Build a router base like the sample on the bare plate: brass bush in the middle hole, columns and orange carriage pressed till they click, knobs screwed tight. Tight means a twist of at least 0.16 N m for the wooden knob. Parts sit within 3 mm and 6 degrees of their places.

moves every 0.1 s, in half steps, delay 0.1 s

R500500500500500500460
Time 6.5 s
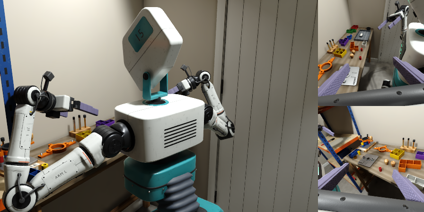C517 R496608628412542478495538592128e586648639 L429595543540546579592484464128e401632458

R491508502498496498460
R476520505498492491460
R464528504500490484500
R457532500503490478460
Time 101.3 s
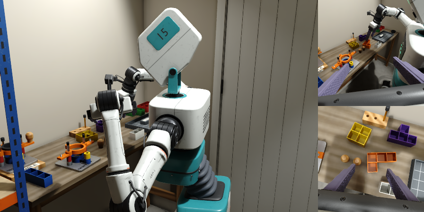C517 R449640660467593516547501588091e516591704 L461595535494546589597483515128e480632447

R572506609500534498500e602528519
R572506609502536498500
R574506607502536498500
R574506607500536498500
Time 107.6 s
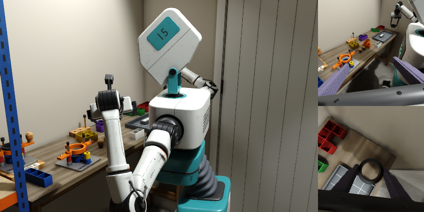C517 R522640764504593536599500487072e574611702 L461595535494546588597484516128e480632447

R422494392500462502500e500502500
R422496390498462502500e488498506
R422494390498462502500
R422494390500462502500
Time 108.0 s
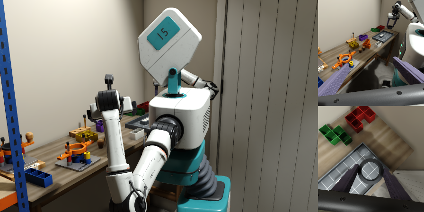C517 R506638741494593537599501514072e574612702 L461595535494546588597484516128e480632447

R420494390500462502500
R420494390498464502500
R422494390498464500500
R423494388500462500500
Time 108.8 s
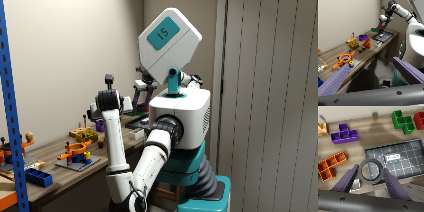C517 R473634694474592529577501564072e550602709 L461595535494546588597484516128e480632447

R425492389500464502500
R425492389500464502500
R425492389500462502500
R427492389500462502500
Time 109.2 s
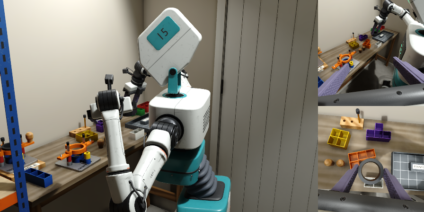C517 R456632669466592522556501583072e528592707 L461595535494546588597484516128e480632447

R427492389500462502500e406472462
R425492389499462504500e412472455
R425490389499464504500e413476448
R427492389500464502500
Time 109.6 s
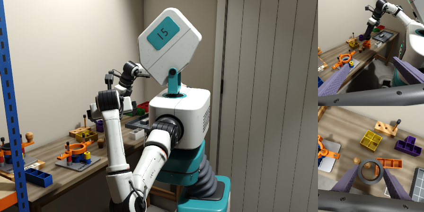C517 R440630645461591512531501595072e506586699 L461595535494546588597484516128e480632447

R427492389500462502500
R426490391499462504500
R426490391501464504500
R426494391501464504500
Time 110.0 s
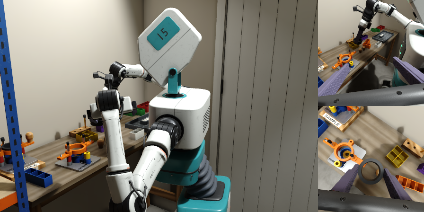C517 R425628621459591501503501600072e488583684 L461595535494546588597484516128e480632447

R429500396500464502500
R441524415500470502500
R455550436499478504500
R473562465499488504500
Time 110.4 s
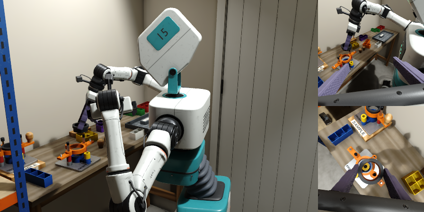C517 R410630598460591491478500597072e475584668 L461595535494546588597484516128e480632447

R489560487e492524498
R496546499
R500528502500500500500
hold
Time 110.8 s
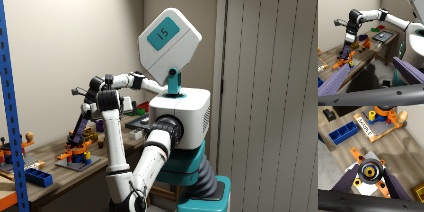C517 R407642593459590489473500596072e472590666 L461595535494546588597484516128e480632447

hold
R500500502
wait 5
R502500500
hold
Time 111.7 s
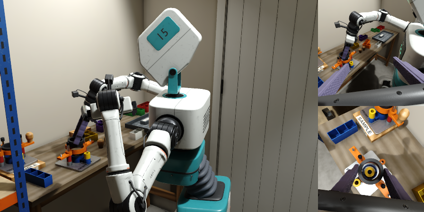C517 R407643594459590489472500596072e472591666 L461595535494546589597484516128e480632447

R500500500
hold
R500502500
R500508500
R500510502
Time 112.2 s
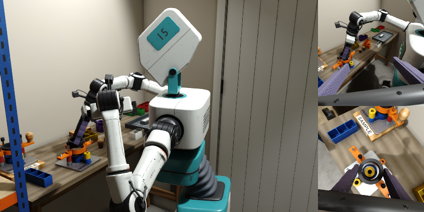C517 R407644594459590489472500596072e472591666 L461595535494546589597484516128e480632447

R500510500
R500506500
R504504501
R504504501
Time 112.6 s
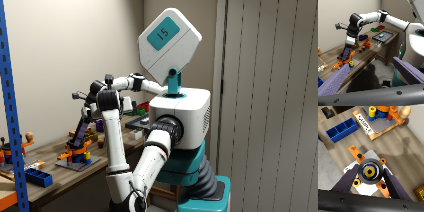C517 R407646594459590489472499596072e472592666 L461595535494546589597484516128e480632447

R502506500500500498500
R500506500501500494500
R498508500503500488500
R498510500503500488500
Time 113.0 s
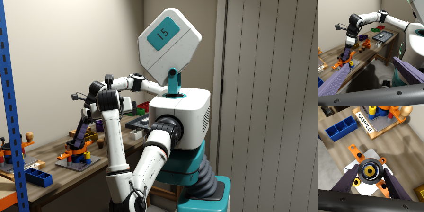C517 R407647594461592489472500596072e472592666 L461595535494546589597484516128e480632447

R498510500
R498510500500500498500
R498510500500500498500
R500508498
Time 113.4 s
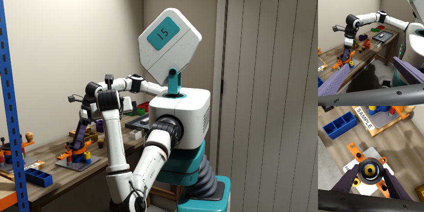C517 R407649594466594490472500596072e470593663 L461595535494546588597484516128e480632447

R500506500
hold
R500502500
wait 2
R500502500500500500512
hold
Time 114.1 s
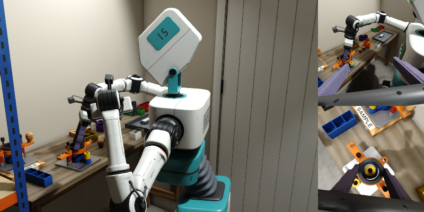C517 R407650594466594490472500596072e470593663 L461595535494546589597484516128e480632447

hold
hold
R500490500
R500468500
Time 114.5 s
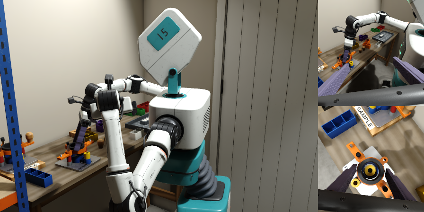C517 R407651594466594490472500596084e470593663 L461595535494546589597484516128e480632447

R500440500
R500416500
R500408500
R500426500
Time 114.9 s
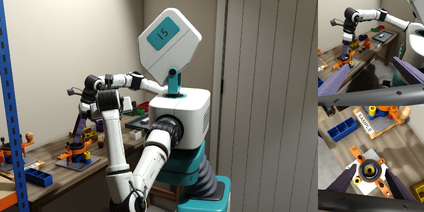C517 R407639594466594490472500596084e471588662 L461595535494546589597484516128e480632447

R500452500
R500480500
hold
hold
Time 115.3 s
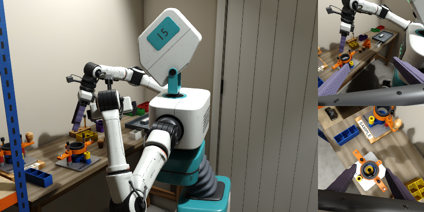C517 R407627594466594490472500596084e472582660 L461595535494546589597484516128e480632447

R500500500
hold
B500500503
B500500513
B500500529
R499500496 L500500498 B500500545
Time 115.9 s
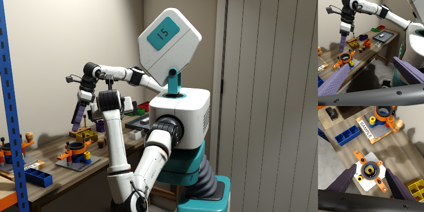C517 R407627592466594490471500596084e470582659 L462595534492546588597484517128e482632446

B500500557
L500500498 B500500564
R500500500 B500500567
B500500564
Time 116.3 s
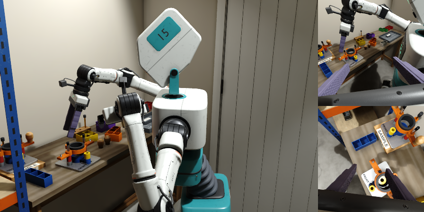C517 R405627570469594484456500590084e457582647 L469595522478546586593484533128e503632440

B500500555
B500500543
B500500528
R500500502 B500500512
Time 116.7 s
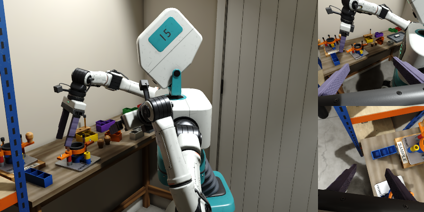C517 R407627548472594480441500581084e445582632 L478595512464546581586484548128e526632436

R499500504 L500500502
hold
hold
hold
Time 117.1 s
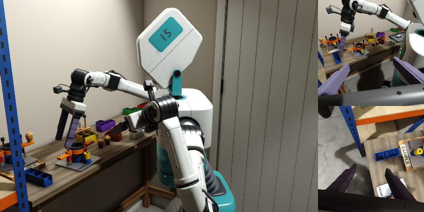C517 R407627546472594479440500580084e444582631 L479595511462546580585484550128e529632436

R500478500
R500450500
R500420500
R500400502
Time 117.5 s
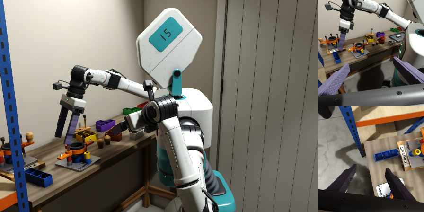C517 R407622546472594479440500580084e445580630 L479595511462546580585484550128e528632436

R500392508
R499400520500502500460
R498434547500504498460
R494470572500506498460
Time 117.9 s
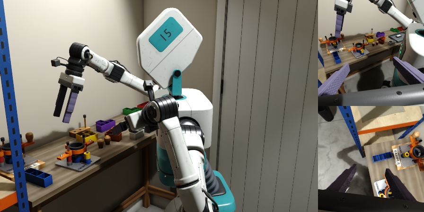C517 R407600548472594479440500580084e449570626 L479595511462546580585484550128e529632436

R490506598502508498500
R490528615503510497470
R489538621503510495500
R489538623501510496500
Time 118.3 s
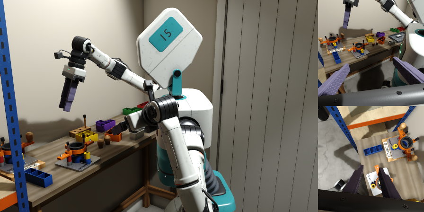C517 R405599568472594481444500583044e450571642 L479595511462546580585484550128e528632436

R491538621501510496500
R491538621503510495500
R491538621503510495500
R491538621503510497500
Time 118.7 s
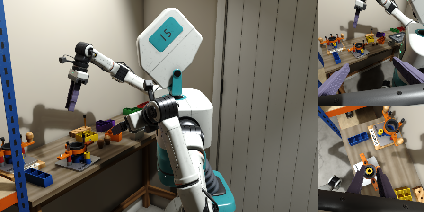C517 R403607595474595484451501587033e453579663 L479595511462546580585484550128e528632436

R491536621503510497500
R491536621503510495500
R491538621503510497500
R491538621503510497500e547526556
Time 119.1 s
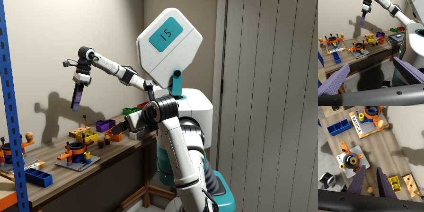C517 R401615621475596487458501591033e461587679 L479595511462546580585484550128e529632436

R491536621503510497500e545522547
R489536619503510497500e542522540
R489538621503510497500
R491538621503510497500
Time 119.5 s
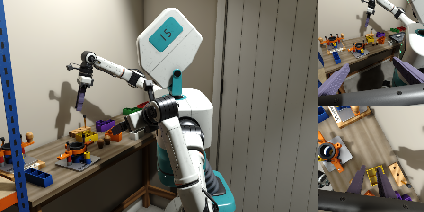C517 R399624648477597490464501593033e471593690 L479595511462546580585484550128e529632436

R491536621503510497500
R491536619503510497500
R492536607503510497500
R492538588502508498500
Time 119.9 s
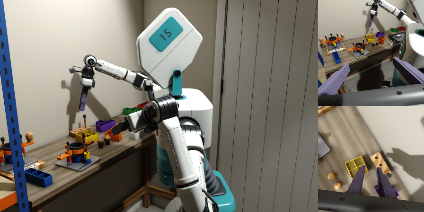C517 R397632675479598493471501596033e477597696 L479595511462546580585484550128e529632436

R493538556
R498536528502502500500
R500522510
hold
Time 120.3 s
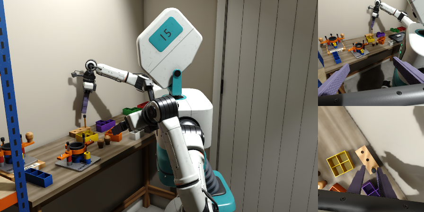C517 R396640688480598494475500597033e480600697 L479595511462546580585484550128e529632436

hold
hold
R501514506
R501530515
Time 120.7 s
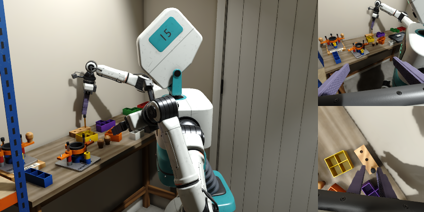C517 R396641688480598495475500597033e480600698 L479595511462546580585484550128e529632436

R499540512
R499538504
R500522498
R500508498
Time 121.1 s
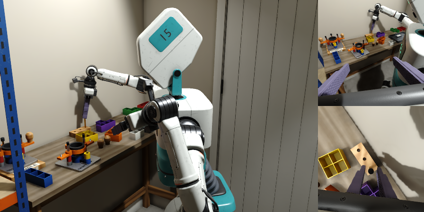C517 R396648690480598495475500597033e482603699 L479595511462546580585484550128e529632436

hold
R500500500500502500467
hold
R500500500500500500500
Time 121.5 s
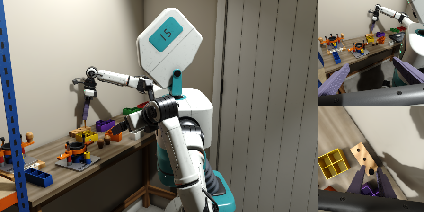C517 R396649690480598495476500597033e482603699 L479595511462546580585484550128e529632436

hold
hold
hold
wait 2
R500478500
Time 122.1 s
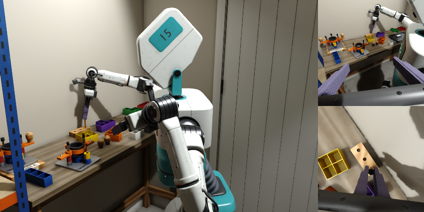C517 R396649690480598495476500597014e482603699 L479595511462546580585484550128e529632436

R500452500
R500422500
R500400500e477460483
R500386500
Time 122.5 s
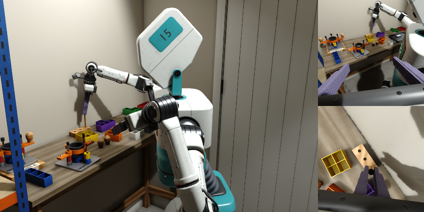C517 R396640690480598495476500597014e480600697 L479595511462546580585484550128e529632436

R500382498
R499388494
R499398485500502500500
R501428461500508500500e484452472
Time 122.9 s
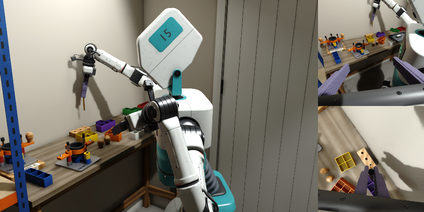C517 R396615690480598494476500597014e473589691 L479595511462546580585484550128e529632436

R500462438502512500500e499464485
R497498413502516500500e503484497
R499524395500520500500e496502499
R499536387498520500500e489508495
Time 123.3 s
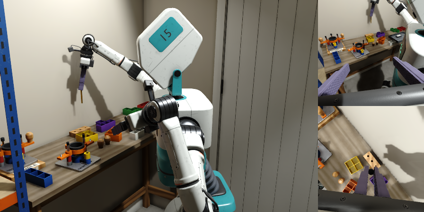C517 R396605677479598498484499599014e471581687 L479595511462546580585484550128e528632436

R500538383496520499500
R500538383498522500500
R500538383498522500500
R500538383498520500500
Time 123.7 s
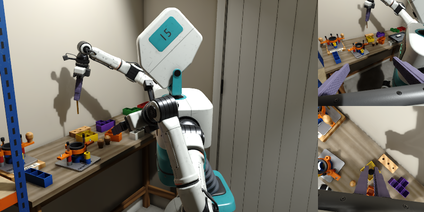C517 R396613652479598501500499600014e467583684 L479595511462546580585484550128e528632436

R499538385498520500500
R499536385498522500500
R501536387498522502500e462490442
R500532400500518502500
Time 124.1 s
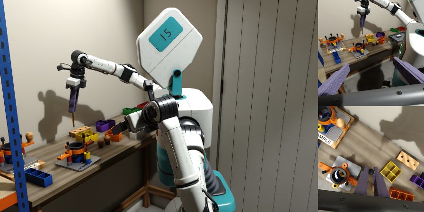C517 R396621626480598504516500599014e458582674 L479595511462546580585484550128e529632436

R501526416500516500500
R501512443498512500500
R499500467
R499500485
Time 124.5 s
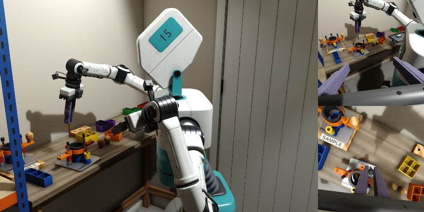C517 R396627608480598506528500596014e452581662 L479595511462546580585484550128e529632436

R501510496500500500500
hold
hold
hold
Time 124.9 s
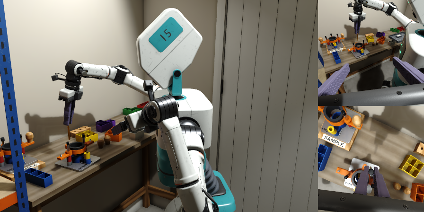C517 R396628606480598506529500596014e452581661 L479595511462546580585484550128e528632436

R498500500
R499502496
R500504492
R498504489
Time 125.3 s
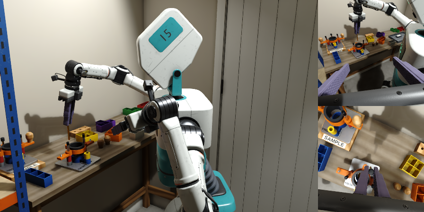C517 R396628606480598506529500596014e451581661 L479595511462546580585484550128e529632436

R498504489500502502500
R498506489
R498506489
R498504489
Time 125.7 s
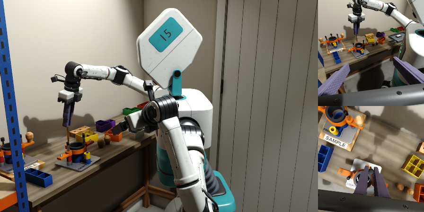C517 R396629603479598506530500596014e451581660 L479595511462546580585484550128e529632436

R500504490
R500504490
R498506489
R498506491
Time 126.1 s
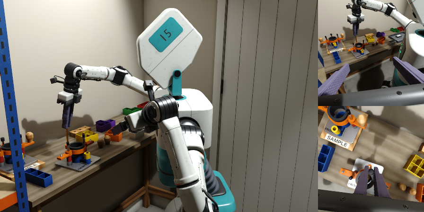C517 R395630601479598506530500596014e450581658 L479595511462546580585484550128e529632436

R499506496
R500506498
R500508500
R500510500
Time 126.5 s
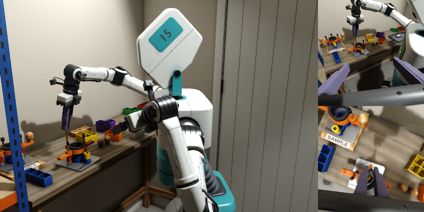C517 R395632600479598506530500596014e449582657 L479595511462546580585484550128e529632436

R500512500
R500512500
R500510500
R500506500
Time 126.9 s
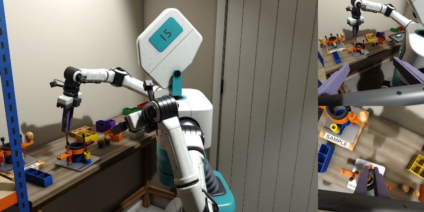C517 R395634600479598506530500596014e449583658 L479595511462546580585484550128e529632436

hold
hold
R500518500
R500538500
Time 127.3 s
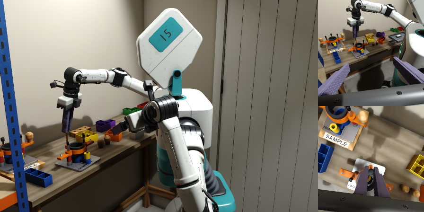C517 R395635600479598506530500596014e449584658 L479595511462546580585484550128e529632436

R500552500
R500552500
R500542500
R500526500
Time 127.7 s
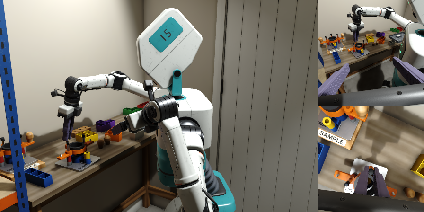C517 R395646600479598506530500596014e448588660 L479595511462546580585484550128e529632436

R500512500
R500502500500500500512
R500500500
hold
